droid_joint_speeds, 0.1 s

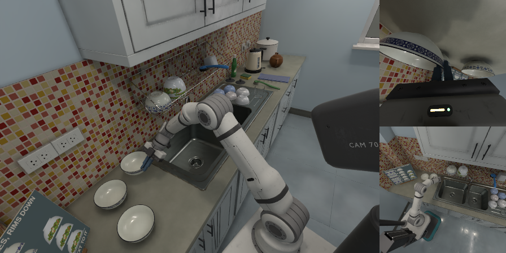R joints -1 40 93 60 58 -144, 660 180 920, 7 74 -67, -95 -16 -28, 5. Torso joints 446. Base. Camera -4 398 1630, 63 -50 -59, -67 -74 -8

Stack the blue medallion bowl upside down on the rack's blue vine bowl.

[0.42, -0.05, 0.11, 0.21, 0.60, 0.29, 1.00, 0.000, 0.000, 0.000, 0.00]
